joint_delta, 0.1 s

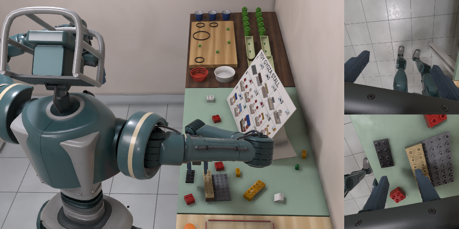R joints 64 60 -99 117 -118 69 46, 344 -250 79, 0 -1 -100, 31 -95 1, 48. L joints 101 51 -89 109 100 -97 59, 429 213 353, 0 0 -100, 0 -100 0, 110. Torso joints 506. Base. Camera -623 -616 1257, 69 32 -65, 38 -92 -6

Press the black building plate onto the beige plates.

R503421491443502499550500 L501500500501501500501500 B500500500
